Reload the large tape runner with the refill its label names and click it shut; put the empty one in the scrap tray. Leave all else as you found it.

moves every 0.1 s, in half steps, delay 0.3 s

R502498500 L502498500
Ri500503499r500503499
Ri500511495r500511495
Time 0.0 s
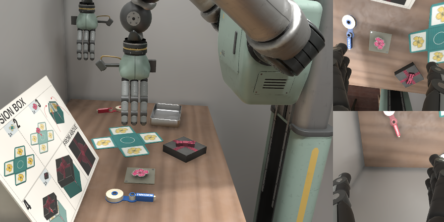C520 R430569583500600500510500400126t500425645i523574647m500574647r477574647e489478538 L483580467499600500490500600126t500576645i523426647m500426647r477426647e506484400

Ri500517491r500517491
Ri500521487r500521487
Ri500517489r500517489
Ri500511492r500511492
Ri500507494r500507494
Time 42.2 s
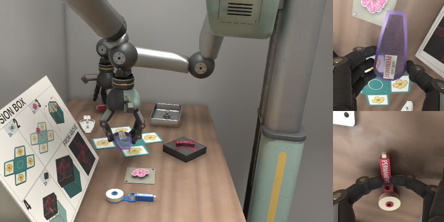C520 R449621577500600500458500591008t500484629i523594636m500510630r477594636e537571563 L474607481500600500403500476048t500536644i523474646m500470646r477475646e452499420

R495476410500426500500i500495503r500495503
R494488404500422498500
R494504406500422498500
R497516408498424500500
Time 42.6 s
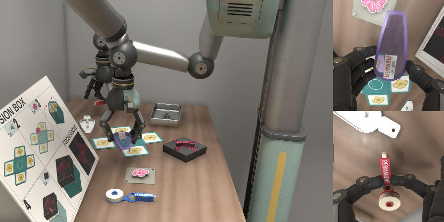C520 R448612563500600500427500568008t500484629i523587641m500510630r477587641e536571560 L474607481500600500403500476048t500536644i523474646m500470646r477475646e452499420

R497526414498430500500
R497530424500438500500
R498526444500452500500i500498501r500498501
R499516468498472500500
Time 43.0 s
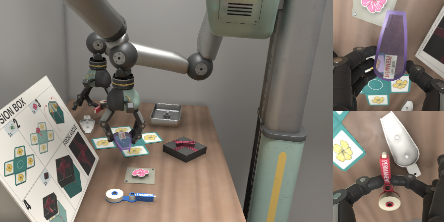C520 R446611545500600501403500523008t500484629i523584643m500510630r477584643e535570553 L474607481500600500403500476048t500536644i523474646m500470646r477475646e452499420

R499508484498488500500
hold
hold
hold
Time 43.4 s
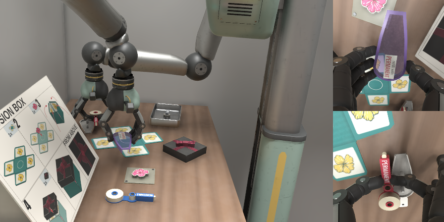C520 R446617530500600501402500480008t500484629i523583643m500510630r477583643e533569550 L474607480500600500403500476048t500536644i523474646m500470646r477475646e452499420

hold
hold
R504498502 Lt500475494i500514496m500516495r500514496
hold
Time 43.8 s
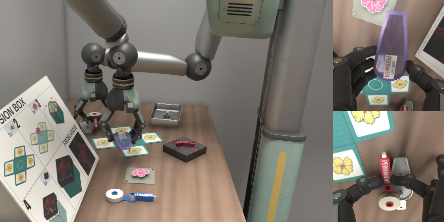C520 R445618530500600500402500479008t500484629i523582643m500510630r477582643e533569549 L474607480500600500403500476048t500536644i523474646m500470646r477475646e452499420

hold
hold
R496500502500498502500
R488502502
R478504503502500502500
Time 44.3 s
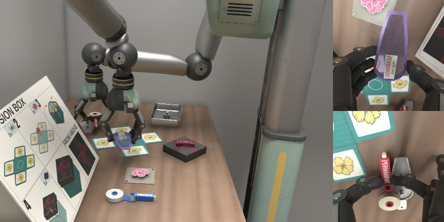C520 R446618530500600500402500479008t500484629i523582643m500510630r477582643e533569549 L474607480500600500403500476048t500536645i523474646m500471646r477475646e452499420

R472504501502500504500
R478504501
R486502501500500504500
R492502500
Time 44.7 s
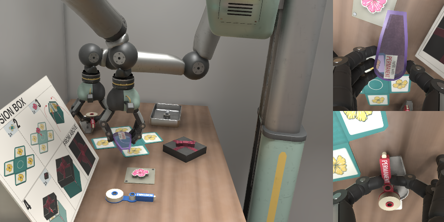C520 R443619530499600501402500478008t500484629i523582643m500510630r477582644e530569550 L474607480500600500403500476048t500536645i523474646m500471646r477475646e452499420

R500506502
R504508502
R504510500
R502512500
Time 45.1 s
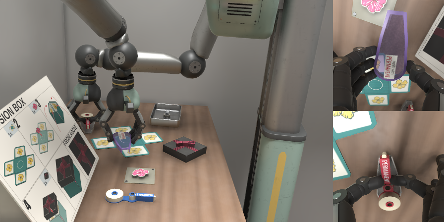C520 R439620530497600502403497478008t500484629i523582644m500510630r477582644e528568551 L474607480500600500403500476048t500536645i523474646m500471646r477475646e452499420

R502512500
R502512502
R502510504
R502508504
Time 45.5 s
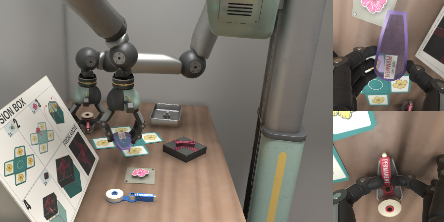C520 R439622530497600502403497478008t500484628i523582644m500510630r477582644e528568552 L474607480500600500403500476048t500536645i523474646m500471646r477475646e452499420

R502510504
hold
hold
hold
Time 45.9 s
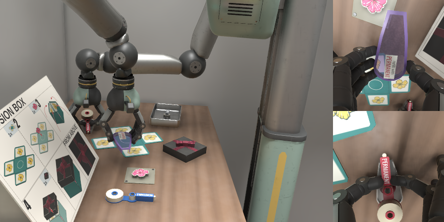C520 R439623530497600502403497478008t500484628i523582644m500510630r477582644e528568552 L474607480500600500403500476048t500536645i523474646m500471646r477475646e452499420

Rt500505498i500499500m500489494r500499500
hold
hold
Ri500497501r500497501
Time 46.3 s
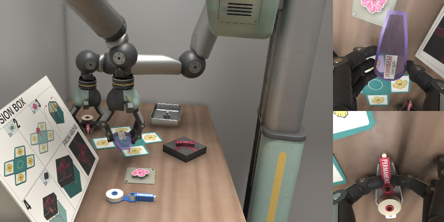C520 R439624530497600501403497478008t500484628i523582643m500510630r477582644e528568552 L474607481500600500403500476048t500536645i523474646m500471646r477475646e452499420

hold
Ri500496502r500497501
R502498502498500498500
R502500502494500498500
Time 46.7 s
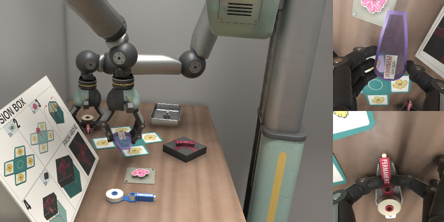C520 R439624530497600501402497478008t500484628i523581644m500509630r477580644e528568552 L474607481500600500403500476048t500536645i523474646m500471646r477475646e452499420

R502500502488500498500
R502500502486500497500
R502500502490500496500
R502500500
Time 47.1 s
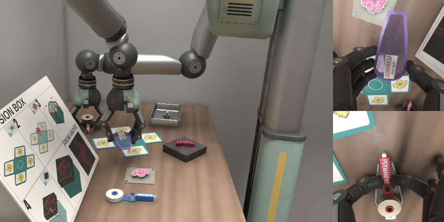C520 R439624530498600498402497478008t500484628i523579645m500509630r477578645e528568551 L474607480500600500403500476048t500536645i523474646m500471646r477475646e452499420

hold
hold
R502500500t500505498m500491495
R502500498t500502499m500497498r500499500
Rt500499500m500500501r500500501
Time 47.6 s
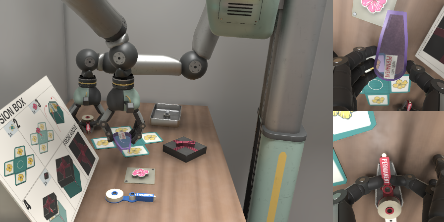C520 R439624530499600492402497478008t500484628i523578645m500509630r477579644e529568547 L474607481500600500403500476048t500536645i523474646m500471646r477475646e452499420

R502498500m500501500r500500501
R502496500t500499500r500499500
R502492500502500500500t500499500m500501499r500499500
R502486500506500500500t500497500m500502499
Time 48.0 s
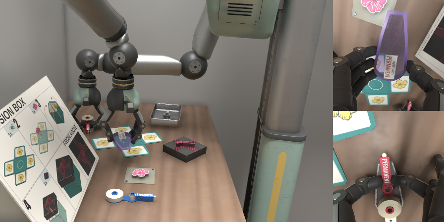C520 R439624530499600492402497478010t500483629i523578645m500511631r477580644e529568547 L474607481500600500403500476048t500536645i523474646m500471646r477475646e452499420

R502482500508500502500t500493500i500507496m500508500r500507497
R502478500510500502500i500514492m500509500r500513493
R502478500510500502500t500497500i500516491m500507500r500514492
R502484500508500502500t500501500i500516490m500503500r500513491
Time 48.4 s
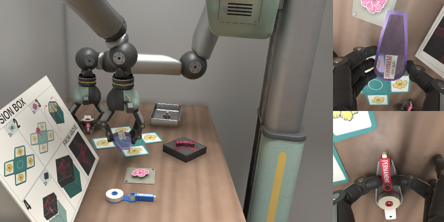C520 R439622530499600495402498478013t500481629i523578645m500512630r477579644e528568548 L474607480500600500403500476048t500536645i523474646m500471646r477475646e452499420

R502490500i500512491r500512491
R502494500502500500500r500509493
Ri500504496
hold
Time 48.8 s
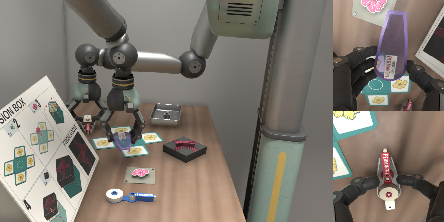C520 R439619530497600501402498478025t500477629i523594636m500520630r477593637e528568551 L474607480500600500403500476048t500536645i523474646m500471646r477475646e452499420

Rr500501499
R502498502 L502498502
R506490508 L498492512
R513478518 L493482526
R523464537 L486468549
R534454557 L479458569t500474493m500514496r500513496
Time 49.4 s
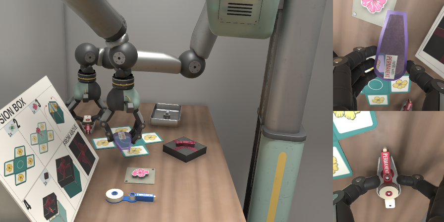C520 R439618530498600502402498478024t500478629i523598633m500520630r477602630e527568551 L474607481500600500403500476048t500536645i523474646m500471646r477475646e452499420

R543454572 L471456585498500500500
R549458582498500498500 L466458595
R553470588 L460468598
R553482590 L454484596500500502500e501486586
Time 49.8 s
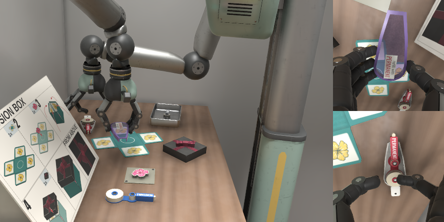C520 R443611537497600502402498478024t500478629i523598633m500520630r477602629e532569551 L471601490500600501403500476048t500536645i523474646m500471646r477475646e450495428

R556490594 L446502596
R556496594500500498500 L443520592
R556500592 L445538582
R555502590500500498500 L441552576500500502500
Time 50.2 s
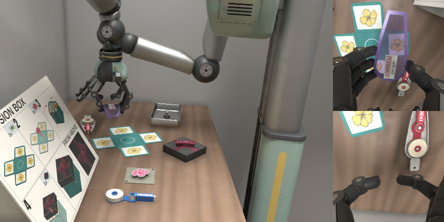C520 R454605556498600501402498478024t500478629i523598633m500520630r477602629e541571550 L462594510500600500403500476048t500536645i523474646m500471646r477476646e449491446

R553502584 L441560570
R545502574502500498500 L446562564
R534502555 L456558550
R521500533 L469546533
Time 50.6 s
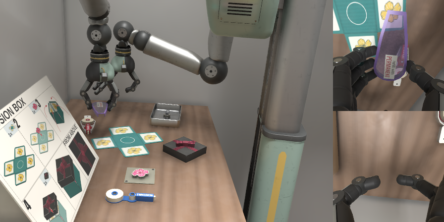C520 R465605577499600500402499478024t500478629i523598633m500520630r477602629e548572549 L449602529500600499403500476048t500536645i523474646m500471646r477476646e452496464

R511498514 L481532517
L492516502
R502498498 L498506498
L502500498500502502500
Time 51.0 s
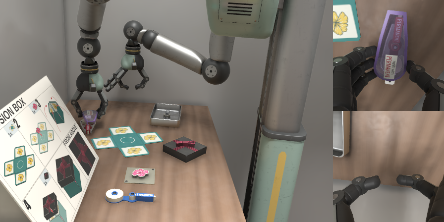C520 R473606590500600500402500478024t500478629i523598633m500520630r477602629e549572549 L439614541501600499403500476048t500536645i523474646m500471646r477476646e460505480

hold
hold
hold
hold
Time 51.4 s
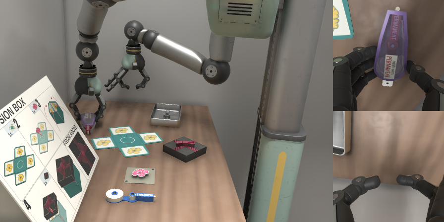C520 R473606590500600500402500478024t500478629i523598633m500520630r477602629e549572550 L438617541500600499403500476048t500536645i523474646m500471646r477476646e462507482

R500498494 L502498494
L502498494
hold
R502496496
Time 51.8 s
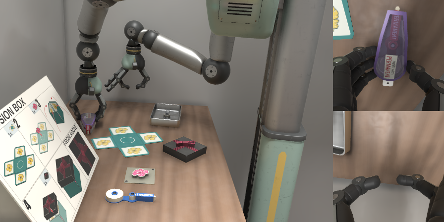C520 R473606590500600500402500478024t500478629i523598633m500520630r477602629e549572550 L438617541499600499403499476048t500536645i523474646m500471646r477476646e462507482

L502498496
hold
L500500502
L494504512
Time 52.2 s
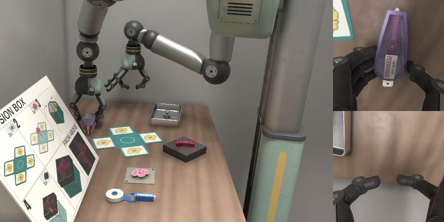C520 R473605590500600500402500478024t500478629i523598633m500520630r477602629e549572550 L438617541499600499403499476048t500536645i523474646m500471646r477476646e461507482

L495506516500500498500
L498504508
L502504500
L502510496
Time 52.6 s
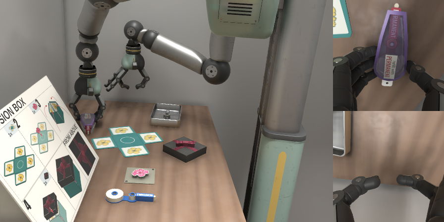C520 R473605589500600500402500478024t500478629i523598633m500520630r477602629e549572549 L437617543500600499403500476048t500536645i523474646m500471646r477476646e463508484

L502512496502500502500
L502512498504500502500
L502512498506500502500
L502514496508500502500
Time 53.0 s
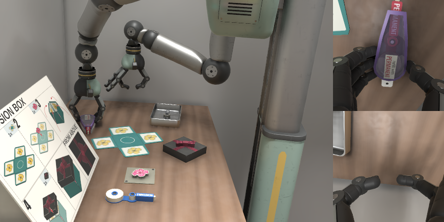C520 R473605589500600500402500478024t500478629i523598633m500520630r477602629e549572549 L437620543500600499403500476048t500536645i523474646m500471646r477476646e465509486

L504518496508500502500
L504522498508500500500
R498500500 L504524498506500500500t500473492i500513497m500513498
hold
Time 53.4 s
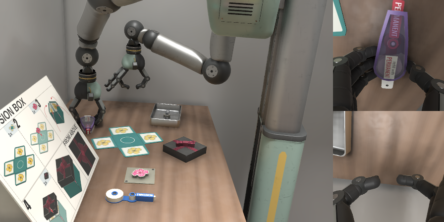C520 R473605589500600500402500478024t500478629i523598633m500520630r477602629e549572549 L437621543499600504403499476048t500536645i523475646m500471645r477476646e463510483

hold
hold
L504516498496500498500
L502508498492500498500
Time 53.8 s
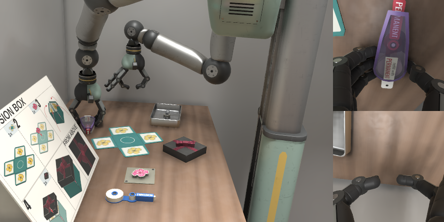C520 R473605589500600501402500478024t500478629i523598633m500520630r477602629e549572550 L437622543498600507403500476048t500536644i523475645m500471645r477476646e462511480

L502502500490502498500
L504496500490502498500
L504494498
L504492498
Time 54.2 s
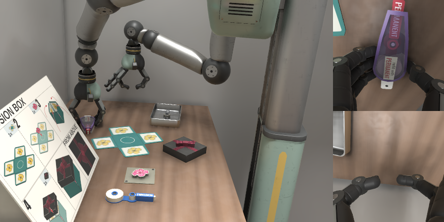C520 R473606589500600501402500478024t500478629i523598633m500520630r477602629e549572550 L437622543499600504403500476048t500536644i523474646m500470646r477475646e463511483

hold
hold
hold
hold
